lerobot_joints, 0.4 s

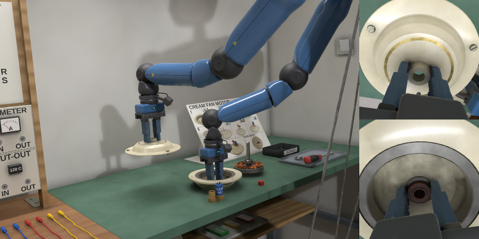R joints -27 23 49 0 -71 47, 494 -1 23, 0 0 -100, -33 -94 0, 34. L joints -7 39 54 0 -93 -13, 654 150 200, 0 0 -100, -33 -95 0, 32. Torso joints 838. Base. Camera -133 1207 438, 53 -84 -14, -85 -53 -6
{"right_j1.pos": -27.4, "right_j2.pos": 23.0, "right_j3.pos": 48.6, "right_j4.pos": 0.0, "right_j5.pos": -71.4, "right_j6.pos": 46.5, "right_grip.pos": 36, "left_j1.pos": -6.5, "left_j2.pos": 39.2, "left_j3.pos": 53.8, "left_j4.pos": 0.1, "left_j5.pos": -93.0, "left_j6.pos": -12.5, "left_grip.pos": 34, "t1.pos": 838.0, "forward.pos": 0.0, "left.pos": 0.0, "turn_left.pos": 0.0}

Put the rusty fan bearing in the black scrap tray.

{"right_j1.pos": -25.8, "right_j2.pos": 17.8, "right_j3.pos": 67.2, "right_j4.pos": 0.0, "right_j5.pos": -84.7, "right_j6.pos": 44.9, "right_grip.pos": 0, "left_j1.pos": -6.6, "left_j2.pos": 39.1, "left_j3.pos": 54.2, "left_j4.pos": 0.1, "left_j5.pos": -93.3, "left_j6.pos": -12.5, "left_grip.pos": 0, "t1.pos": 838.2, "forward.pos": 0.0, "left.pos": 0.0, "turn_left.pos": 0.0}
